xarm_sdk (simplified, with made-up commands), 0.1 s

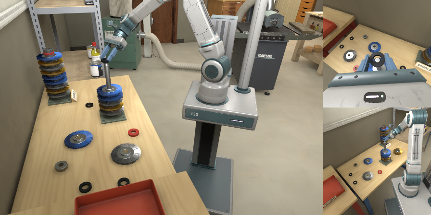R 123 -543 350, 71 -29 -64, -38 -92 0, 44. Base. Camera 1102 27 730, -82 -23 -52, -28 96 1
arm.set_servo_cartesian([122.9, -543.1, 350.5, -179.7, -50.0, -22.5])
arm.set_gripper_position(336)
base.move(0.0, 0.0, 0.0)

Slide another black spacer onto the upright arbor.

arm.set_servo_cartesian([122.9, -543.2, 332.4, -179.9, -50.0, -22.4])
arm.set_gripper_position(260)
base.move(0.1, 0.0, 0.0)
